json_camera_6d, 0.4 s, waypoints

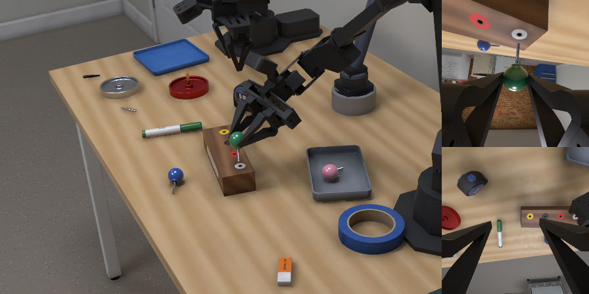R 25 -181 1519, 4 85 52, 26 50 -83, 66. L 31 -18 1394, -71 70 -9, 51 42 -75, 30. Camera 1516, -8 -86 -50
{"right": {"position": [0.025, -0.181, 1.519], "rotation": [0.965, -0.172, 0.198, 0.258, 0.495, -0.829], "gripper": 0.066}, "left": {"position": [0.031, -0.018, 1.394], "rotation": [0.487, 0.573, 0.659, 0.514, 0.422, -0.747], "gripper": 0.030}}

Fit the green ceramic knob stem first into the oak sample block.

{"right": {"position": [0.025, -0.181, 1.519], "rotation": [0.965, -0.172, 0.198, 0.258, 0.495, -0.829], "gripper": 0.066}, "left": {"position": [0.032, -0.014, 1.396], "rotation": [0.481, 0.573, 0.664, 0.514, 0.429, -0.743], "gripper": 0.020}}
